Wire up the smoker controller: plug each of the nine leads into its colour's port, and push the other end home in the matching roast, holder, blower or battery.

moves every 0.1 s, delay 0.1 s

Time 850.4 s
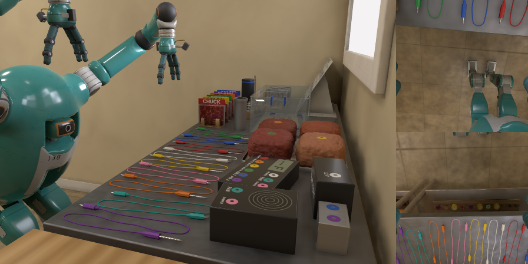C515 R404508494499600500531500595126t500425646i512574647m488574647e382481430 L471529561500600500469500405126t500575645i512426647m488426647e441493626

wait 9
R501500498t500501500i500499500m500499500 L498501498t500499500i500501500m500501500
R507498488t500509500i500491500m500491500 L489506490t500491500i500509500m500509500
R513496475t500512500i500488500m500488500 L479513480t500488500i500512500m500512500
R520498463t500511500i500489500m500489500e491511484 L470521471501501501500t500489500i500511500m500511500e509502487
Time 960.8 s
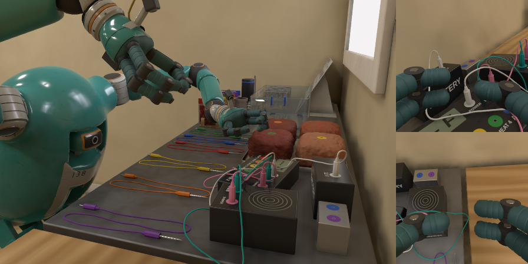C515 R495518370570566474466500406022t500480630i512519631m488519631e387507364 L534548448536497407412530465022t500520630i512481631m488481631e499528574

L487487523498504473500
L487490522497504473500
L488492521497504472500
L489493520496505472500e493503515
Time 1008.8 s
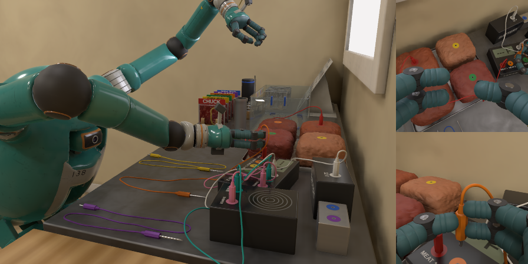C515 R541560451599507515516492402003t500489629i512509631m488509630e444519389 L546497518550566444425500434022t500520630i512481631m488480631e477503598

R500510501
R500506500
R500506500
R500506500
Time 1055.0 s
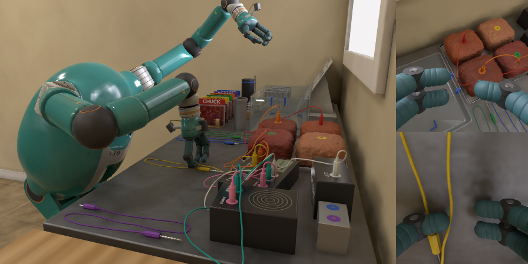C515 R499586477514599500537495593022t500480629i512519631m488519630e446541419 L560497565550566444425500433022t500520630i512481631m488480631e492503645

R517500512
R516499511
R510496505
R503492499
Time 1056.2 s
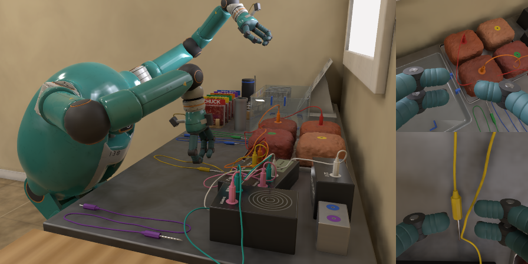C515 R503579467514599500537495593022t500480629i512519631m488519630e443538417 L560497565550566444425500433022t500520630i512481631m488480631e492503645

hold
hold
hold
R500502500
R500504500
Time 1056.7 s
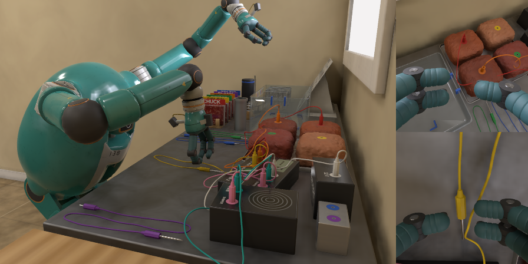C515 R503579467514599500537495593022t500480629i512519631m488519630e442537417 L561497565550566444425500433022t500520630i512481631m488480631e492503645

R500506500
R500506499
R500506499501499500500
R500506499
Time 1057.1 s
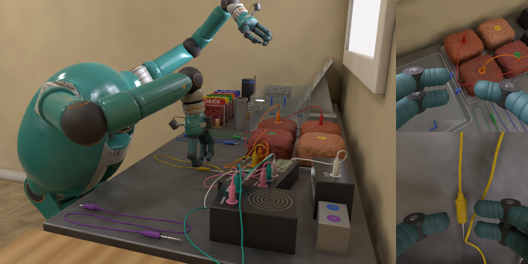C515 R503581467514599500537495593022t500480629i512519631m488519630e441538416 L561497565550566444425500433022t500520630i512481631m488480631e492503645

R500505499
R500505500
R500505500
R500504500
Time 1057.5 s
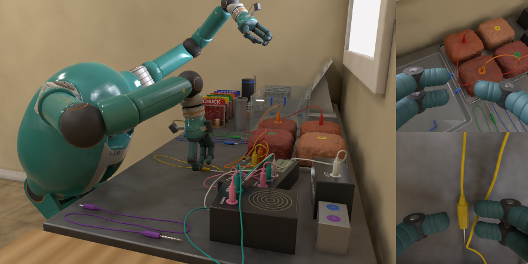C515 R502584466513599501536495593022t500480629i512519631m488519630e441540416 L561497565550566444425500433022t500520630i512481631m488480631e492503645

R500504500
R500505500
R500505500
R500504500
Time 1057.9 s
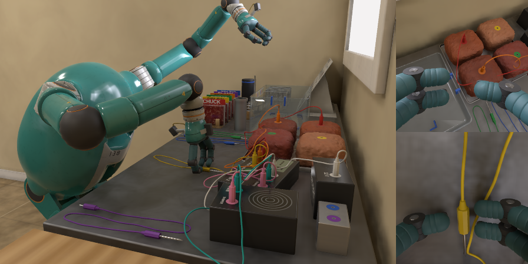C515 R503586466514599501536495593022t500480629i512519631m488519630e440541416 L561497565550566444425500433022t500520630i512481631m488480631e492503645

R500504500
R500505500
R500500500
hold
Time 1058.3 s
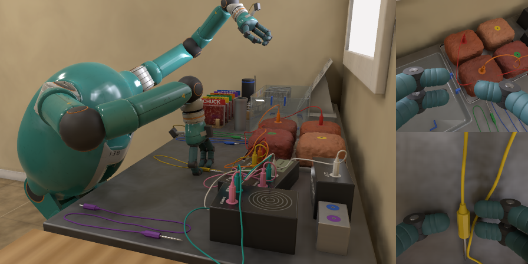C515 R503587466514599501536494593022t500480629i512519630m488519630e440541416 L560497565550566444425500433022t500520630i512481631m488480631e492502645

hold
Ri500500501
hold
hold
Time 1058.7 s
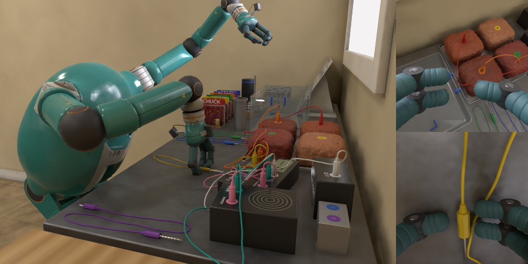C515 R502587466514599501536494593022t500480629i512519630m488519630e440541416 L560497565550566444425500433022t500520630i512481631m488480631e492503645

R501500501
R501500502
R501501502i500501501
R501501501
R501500500
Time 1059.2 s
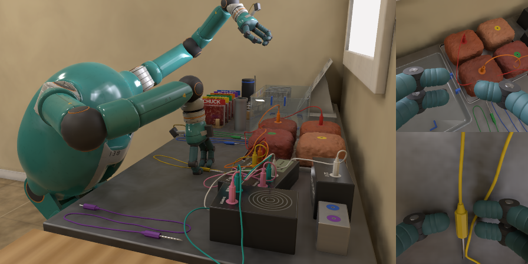C515 R503587467514599501536494593022t500480630i512518630m488519630e441541416 L561497565550566444425500433022t500520630i512481631m488480631e492503645

Ri500502501
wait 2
R500500501497501494500
R500499501495502489500
R500499500497501492500
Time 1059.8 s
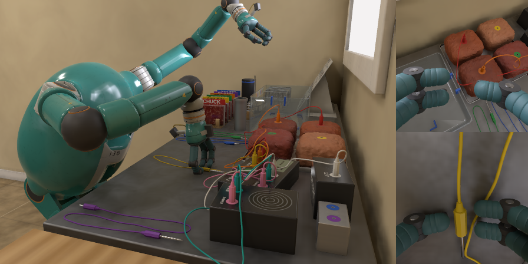C515 R503587467515599500536495593022t500480630i512519631m488519630e441541416 L561497565550566444425500433022t500520630i512481631m488480631e492503645

R500500500i500502500
hold
hold
R499501500t500504500i500496500m500496500
Rt500505500i500495500m500495500
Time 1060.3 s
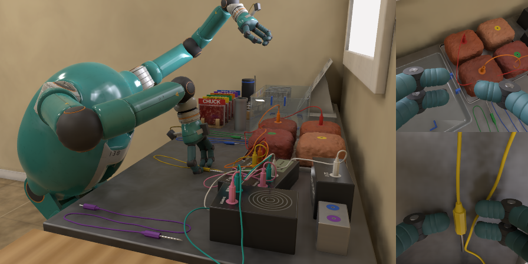C515 R503586467524597496537494593022t500480630i512520631m488519630e439541415 L561497565550566444425500433022t500520630i512481631m488480631e492503645

R499501500
Rt500503500i500495500m500495500
Rt500503500i500495500m500495500
Rm500495500
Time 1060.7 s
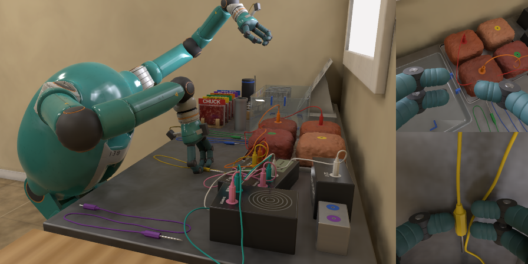C515 R503586467524597496537494593013t500485630i512516630m488514630e439541415 L561497565550566444425500433022t500520630i512481631m488480631e492503645

Rt500503500i500495500m500495500
R500501499t500504500i500496500m500495500
Rt500499500i500496501m500499500
Rt500500499i500500501
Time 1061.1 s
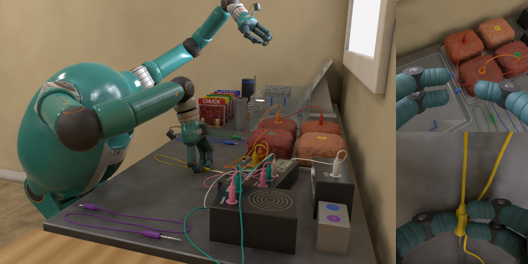C515 R503586467524597496537494593006t500487630i512511630m488510631e439541415 L560497565550566444425500433022t500520630i512481631m488480631e492503645

Rt500508495i500494497m500493496
Rt500516490i500488493m500487492
R500500499t500521485i500484490m500482489
R500495499m500482488
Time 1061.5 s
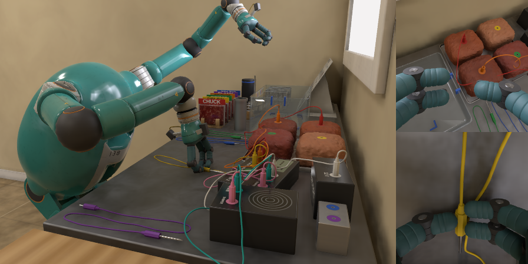C515 R503586467524597496537494593005t500487630i512510630m488510631e439541415 L561497565550566444425500433022t500520630i512481631m488480631e492503645

R500489500i500484490m500481488
R500481500t500520484
R500475500
R500473500
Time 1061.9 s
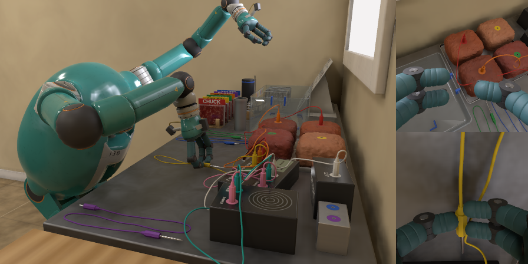C515 R503582467524597496537495593004t500488630i512509631m488510631e439539415 L561497565550566444425500433022t500520630i512481631m488480631e492503645

R499474501
R499484500
R500495500
hold
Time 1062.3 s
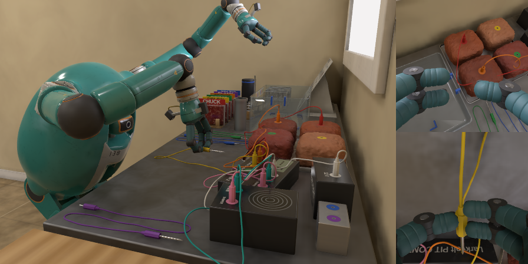C515 R503572467524597496537494593004t500488630i512509631m488510631e440534416 L561497565550566444425500433022t500520630i512481631m488480631e492503645

hold
hold
hold
hold
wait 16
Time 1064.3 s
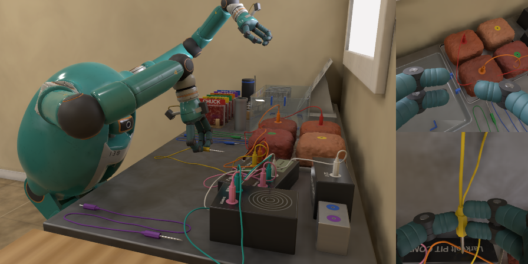C515 R503572467524597496537495593004t500488630i512509631m488510631e440534416 L561497565550566444425500433022t500520630i512481631m488480631e492503645

hold
hold
hold
hold
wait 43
